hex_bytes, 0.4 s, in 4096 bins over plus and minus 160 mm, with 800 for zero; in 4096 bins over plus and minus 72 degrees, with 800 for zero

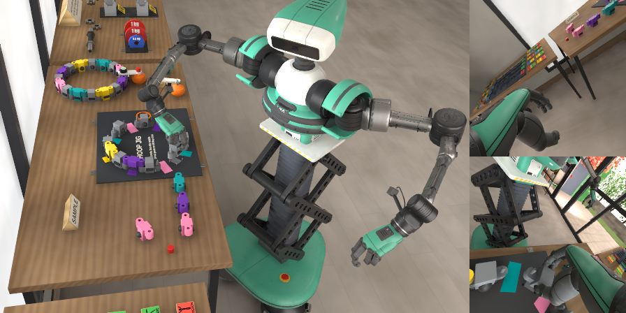R -137 1099 1455, 4 100 1, 85 -2 -53, 30, tips 15 23 124, 24 68 126, 7 69 125, -10 42 56, -22 42 51. L 462 1050 903, -2 100 0, 95 2 31, 44, tips 16 -17 124, 24 -76 125, 7 -77 125, -10 -40 66, -21 -39 60. Base. Camera 1187, 5 62 79, 100 -8 0

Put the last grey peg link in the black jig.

7FD7F285C7FE7FA804D688008008008008008008008008008008008008008008008008008008008008008B9800800800800800800800800800800800800800800800800800800
